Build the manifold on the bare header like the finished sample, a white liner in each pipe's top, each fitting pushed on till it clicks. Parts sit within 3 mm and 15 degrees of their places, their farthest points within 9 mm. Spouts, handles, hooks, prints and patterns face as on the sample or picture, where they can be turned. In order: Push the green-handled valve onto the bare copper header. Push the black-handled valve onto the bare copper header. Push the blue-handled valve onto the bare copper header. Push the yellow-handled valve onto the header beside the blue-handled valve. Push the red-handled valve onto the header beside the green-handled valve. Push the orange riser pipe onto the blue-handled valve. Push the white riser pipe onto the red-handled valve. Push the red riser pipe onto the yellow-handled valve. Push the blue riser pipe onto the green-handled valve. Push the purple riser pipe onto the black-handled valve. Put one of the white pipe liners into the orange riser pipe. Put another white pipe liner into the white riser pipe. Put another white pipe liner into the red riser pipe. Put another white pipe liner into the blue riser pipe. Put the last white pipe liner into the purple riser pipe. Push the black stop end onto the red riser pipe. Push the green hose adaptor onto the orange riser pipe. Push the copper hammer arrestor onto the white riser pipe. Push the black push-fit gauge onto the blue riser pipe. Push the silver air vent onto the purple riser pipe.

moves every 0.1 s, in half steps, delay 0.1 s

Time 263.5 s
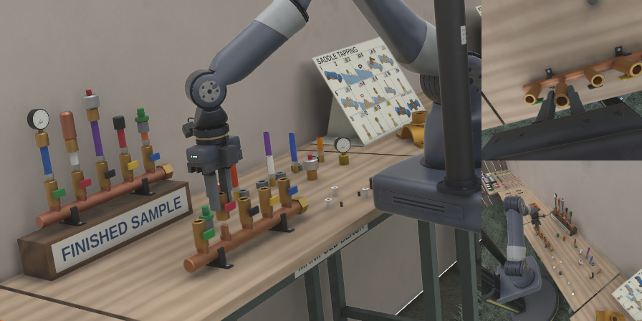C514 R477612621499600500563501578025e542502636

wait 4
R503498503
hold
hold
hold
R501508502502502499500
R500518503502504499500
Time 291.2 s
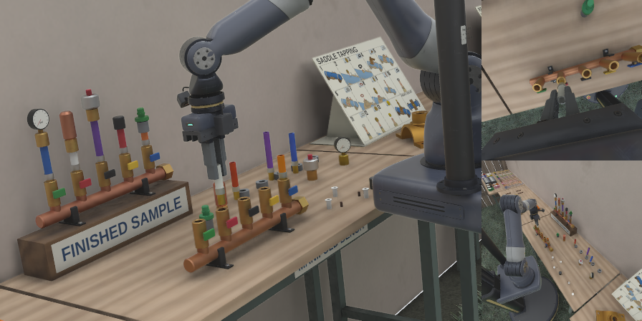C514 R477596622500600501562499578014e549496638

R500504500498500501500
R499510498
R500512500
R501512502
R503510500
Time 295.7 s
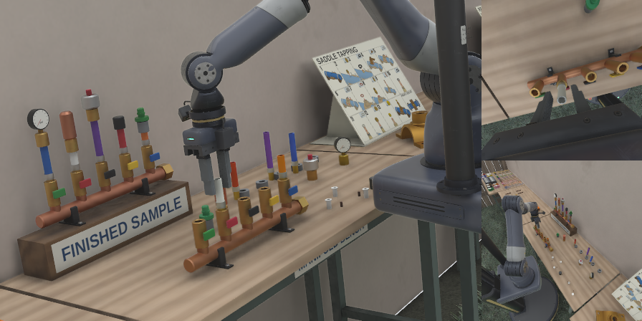C514 R477603622500600500562500578038e546499638

R503470503
R503450513
R501440530
R503456560
R504484587
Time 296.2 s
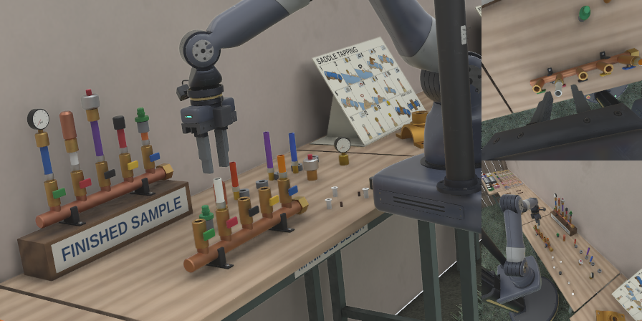C514 R477592627499600500562501578038e550495640

R506502599
R507510603
R506512601
R506514604
R506516604
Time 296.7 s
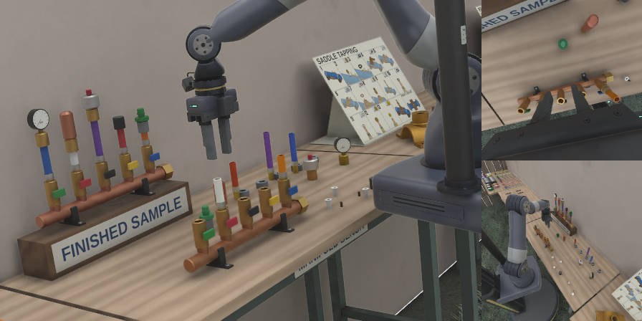C514 R478594654500600499562501578038e552493651

R506514604
R507512603
R506514601
R506514604
R507514603
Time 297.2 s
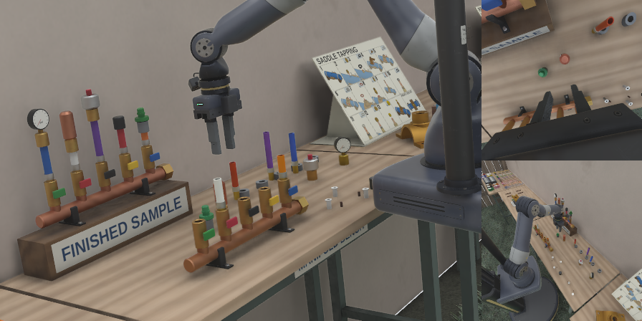C514 R480598682500600499562500578038e550495663

R507514603
R507514600
R506516601
R506522599
R506532580
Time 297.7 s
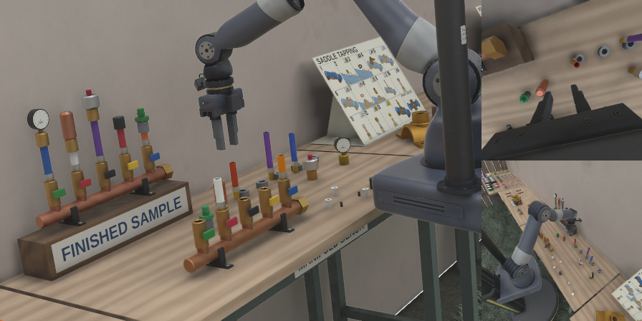C514 R481603713500600500562500578038e546503680

R505536563
R503534539
R503526516
R503514503
hold
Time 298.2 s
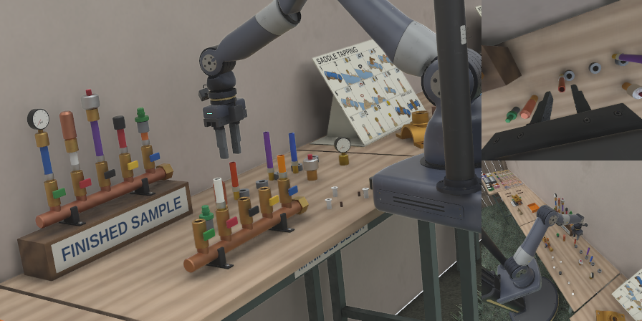C514 R481611723500600500562500578038e543509686

hold
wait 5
R503498497
hold
hold
R503500500
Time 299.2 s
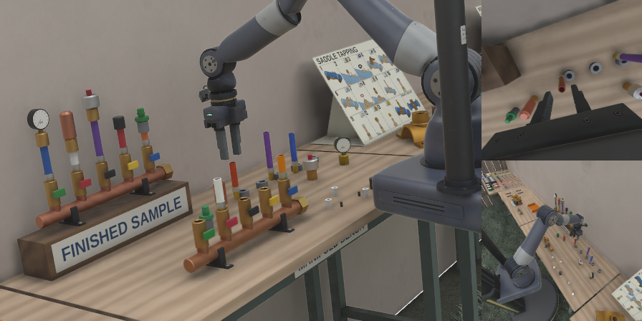C514 R482611722500600500562500578038e543509686

R503508500
R504522499
R504548499
R503566500
R503566500
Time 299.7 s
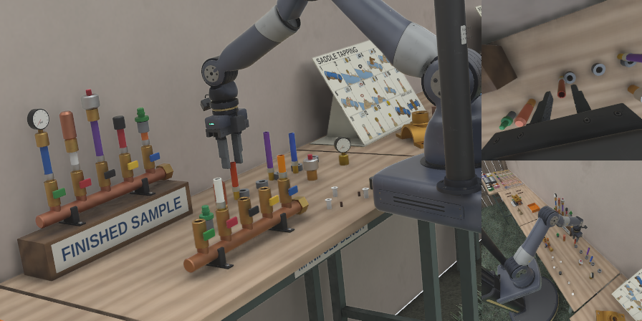C514 R482619722500600500562500578038e541511687

R502550499
R502530499
R503514500
R503504500
hold
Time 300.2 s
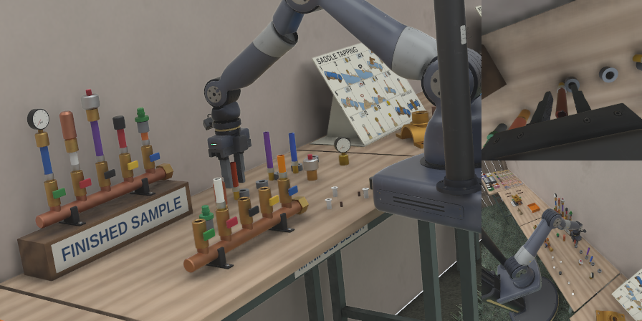C514 R482630723500600500562500578038e537517689

hold
hold
hold
R503498500500502500462
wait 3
R502498499
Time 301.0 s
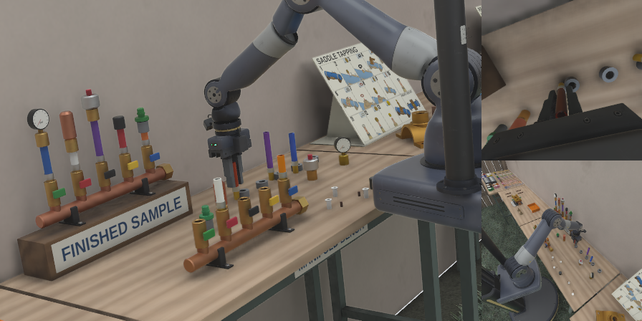C514 R482630723500600500563500578017e537517689

hold
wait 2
R503484500
R502462499
R506442482
R513430456
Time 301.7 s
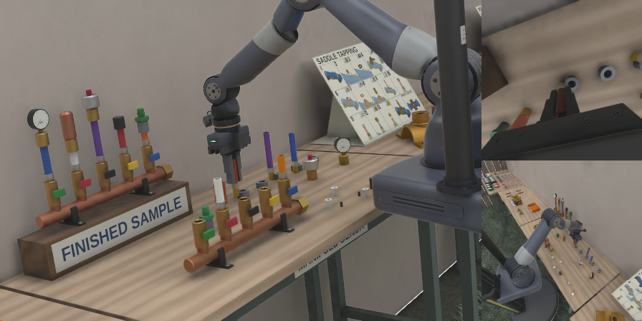C514 R482626723500600500563500578015e538515688

R520432429
R523444408
R525458402
R527462397
R527464397
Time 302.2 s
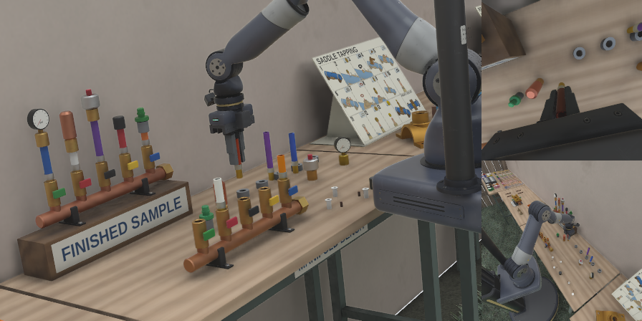C514 R486611703500600501563500578015e547501675

R527464397
R525464399
R525464399
R525466399
R527468400
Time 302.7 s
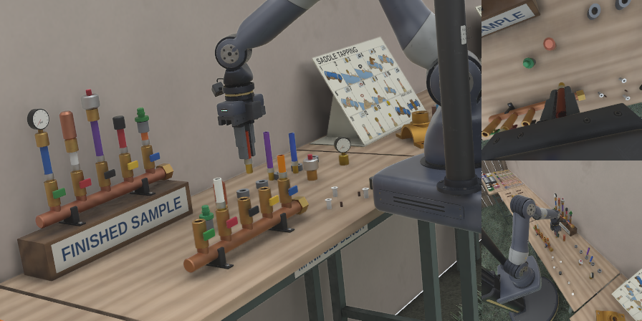C514 R493601674500600500563500578015e557490660

R526478403
R523494414500500500500
R516510438
R509524467
R505522491
